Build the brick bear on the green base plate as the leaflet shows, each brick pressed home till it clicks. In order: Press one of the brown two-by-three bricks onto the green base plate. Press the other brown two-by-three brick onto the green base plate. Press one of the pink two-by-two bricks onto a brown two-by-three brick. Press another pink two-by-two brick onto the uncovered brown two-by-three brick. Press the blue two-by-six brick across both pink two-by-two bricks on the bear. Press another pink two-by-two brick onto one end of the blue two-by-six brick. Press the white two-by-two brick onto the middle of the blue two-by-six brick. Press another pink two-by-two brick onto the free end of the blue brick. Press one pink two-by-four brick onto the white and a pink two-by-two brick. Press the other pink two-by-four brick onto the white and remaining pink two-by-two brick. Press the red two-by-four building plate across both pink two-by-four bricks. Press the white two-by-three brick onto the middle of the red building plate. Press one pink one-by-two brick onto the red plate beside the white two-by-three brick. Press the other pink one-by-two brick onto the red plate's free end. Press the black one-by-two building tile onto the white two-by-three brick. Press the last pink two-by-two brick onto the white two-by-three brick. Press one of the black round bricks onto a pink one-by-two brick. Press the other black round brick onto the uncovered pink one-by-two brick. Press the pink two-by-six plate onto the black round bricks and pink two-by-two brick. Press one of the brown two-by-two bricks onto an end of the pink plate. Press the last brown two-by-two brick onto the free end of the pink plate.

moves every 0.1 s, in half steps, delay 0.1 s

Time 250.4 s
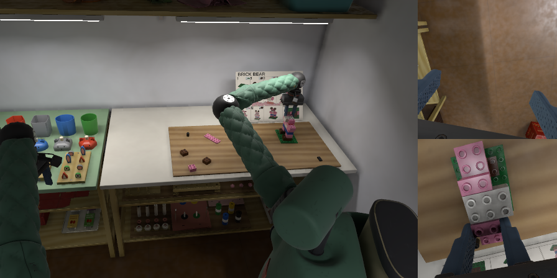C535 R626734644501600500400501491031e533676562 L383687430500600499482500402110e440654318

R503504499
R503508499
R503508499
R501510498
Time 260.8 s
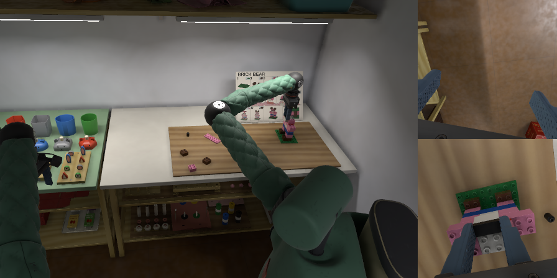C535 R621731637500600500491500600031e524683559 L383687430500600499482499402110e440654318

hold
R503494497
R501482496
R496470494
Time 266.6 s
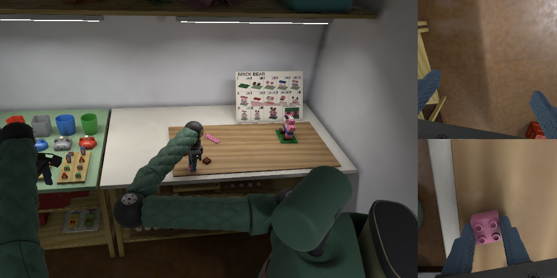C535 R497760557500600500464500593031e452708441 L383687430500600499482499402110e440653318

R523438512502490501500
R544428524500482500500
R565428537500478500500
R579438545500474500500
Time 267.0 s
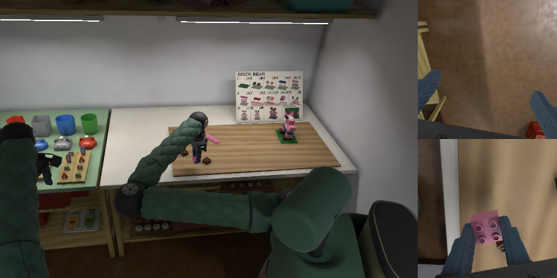C535 R503748561500600500456500590031e452701446 L383687430500600500482500402110e440653319

R589448551500474500500
R589454551500474500500
R591458552500474500500e520468590
R593462553500474500500e522472589
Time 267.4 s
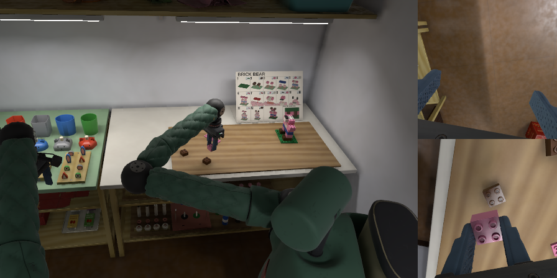C535 R521737572500600500439500579031e455693465 L383687430500600499482499402110e440653318

R593464553501476498500e530474592
R596468556503474499500
R594470555502474501500
R595472553500476500500
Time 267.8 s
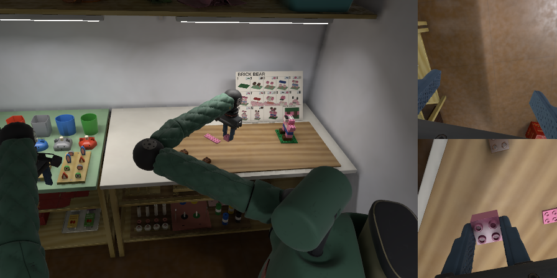C535 R544730586500600500423500564031e464682492 L383687430500600499482499402110e440653318

R594472555500474500500
R596476556503474499500
R597478554503474499500
R595478553500474500500
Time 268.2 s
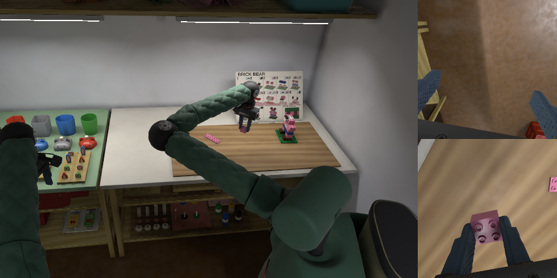C535 R562726597500600500414500550031e472678507 L383687430500600499482499402110e440653318

R596478556500476500500
R596480556502476501500
R597482554502474501500
R595484553501474498500e569484569
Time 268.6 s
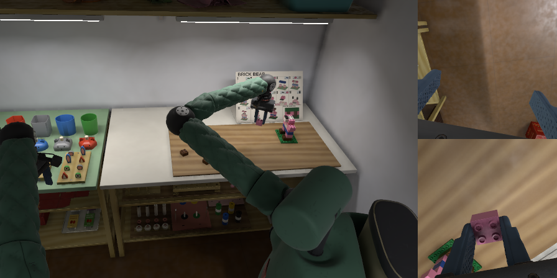C535 R582723610499600500406499533031e487672526 L383687430500600499482499402110e440653318

R596486556501474498500
R596488556502474501500
R597490554502476501500
R599492555502474501500
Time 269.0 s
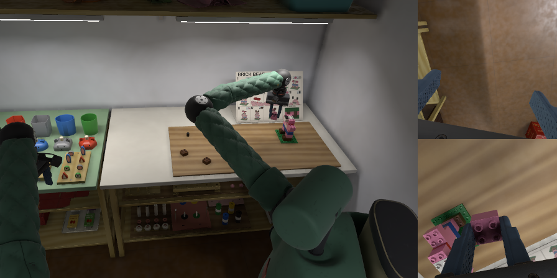C535 R602721622500600499401500514031e504668541 L383687430500600499482500402110e440653318

R596496556503474499500
R589500551503476499500
R574508541500480500500
R553516530500486500500
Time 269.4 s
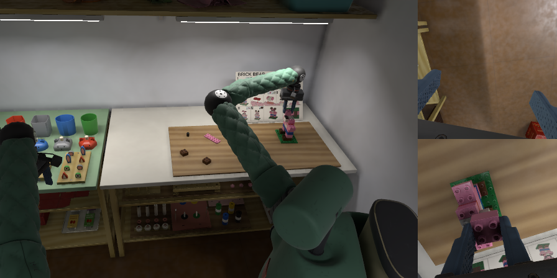C535 R622721634500600499400500496031e524667555 L384687430500600499482499402110e440653318

R528520516503492499500
R509520504
R501510496
R501500496
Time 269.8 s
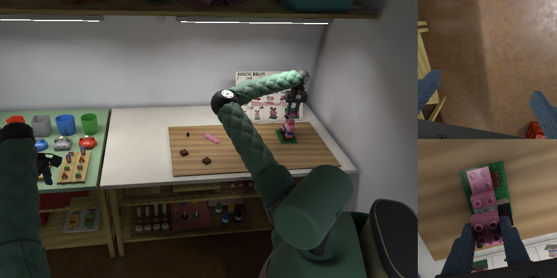C535 R627726637500600500400500491031e530669559 L383687430500600499482500402110e440653318

hold
hold
R501504498e496502499
R499508497498500499500
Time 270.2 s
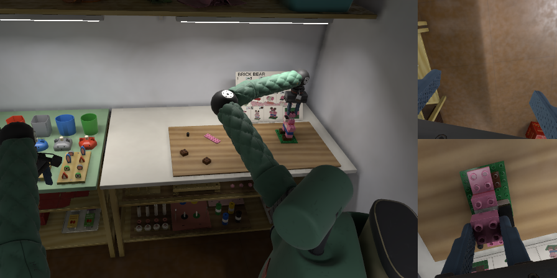C535 R627726637500600500400500491031e530669559 L384687430500600499482499402110e440653318

R500508496
R501506496
hold
hold
R503504499
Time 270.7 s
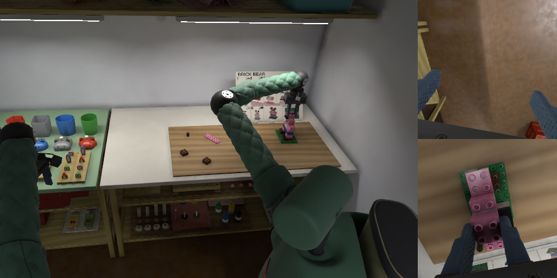C535 R627728637501600500400501491031e530670559 L383687430500600499482500402110e440653318

R503508499
R501512496
R501514496
R501514496
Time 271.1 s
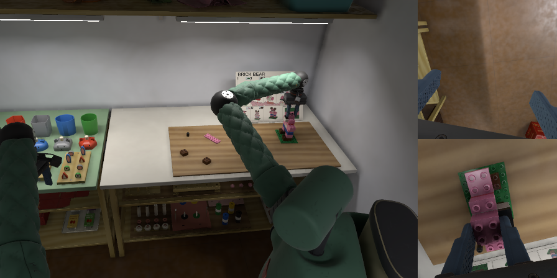C535 R627729637501600500400501491031e530670559 L383687430500600499482500402110e440653318

R503516497
hold
hold
R503508499
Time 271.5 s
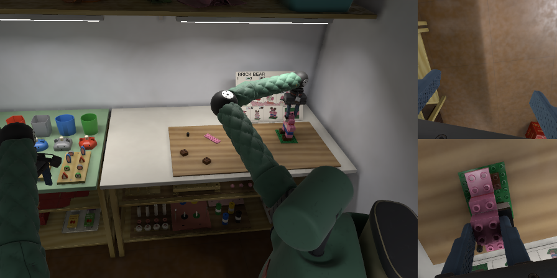C535 R627729637501600500400501491031e530670559 L383687430500600500482500402110e440653318

R503500499499500502510
R501498498500500500509
hold
hold
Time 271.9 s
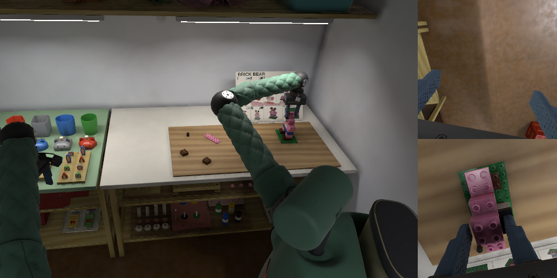C535 R627729638501600499400501491041e530670559 L384687431500600499482499402110e440653318

R502490494
R501480496
R502468501499500502494
R507460514499498502500
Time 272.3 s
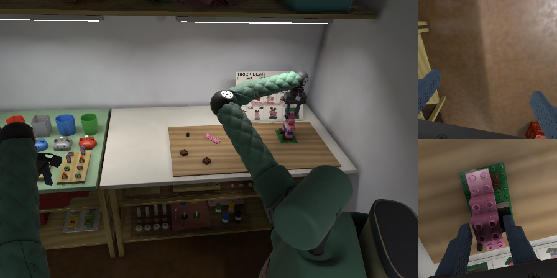C535 R627727637501600499400501491034e530670559 L383687430500600499482500402110e440653318

R515458532500494500500
R523474557500490500500
R528496576502490501500e565512531
R530526581502488501500e571520533
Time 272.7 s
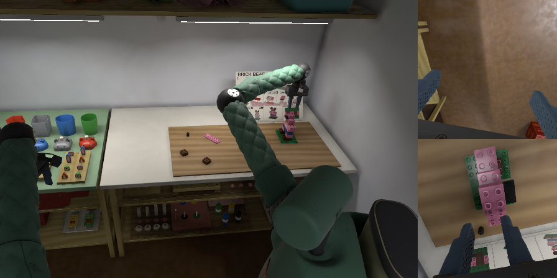C535 R630720647500600499401500486034e537669561 L383687430500600500482500402110e440653318

R528548576502488501500e565532531
R521566565502488501500e556540527
R517576550502488501500e545542522
R512584535502486501500e536540519
